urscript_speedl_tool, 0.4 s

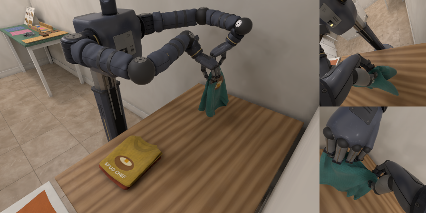R 218 448 822, 7 100 -2, 92 -7 -39, 7, tips 18 42 122, 21 64 125, 4 63 124, -12 59 122, -28 61 109. L 284 436 934, 10 100 -2, 97 -10 -20, 0, tips 19 -46 122, 22 -62 127, 4 -57 125, -13 -51 122, -27 -53 109. Base. Camera 1509, -3 59 81, 100 5 0

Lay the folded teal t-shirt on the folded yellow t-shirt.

speedl(in_tool([-0.049, 0.005, -0.008, -0.02, 0.04, -0.40]), a=5) # right
rq_move(255) # right
set_thumb([0.000, 0.000, 0.000]) # right
set_index([0.000, 0.000, 0.000]) # right
set_middle([0.000, 0.000, 0.000]) # right
set_ring([0.000, 0.000, 0.000]) # right
set_little([0.000, 0.000, 0.000]) # right
speedl(in_tool([-0.040, -0.048, -0.013, -0.04, 0.04, -0.34]), a=5) # left
rq_move(255) # left
set_thumb([0.000, 0.000, 0.000]) # left
set_index([0.000, 0.000, 0.000]) # left
set_middle([0.000, 0.000, 0.000]) # left
set_ring([0.000, 0.000, 0.000]) # left
set_little([0.000, 0.000, 0.000]) # left
set_base([0.000, 0.000, 0.000])
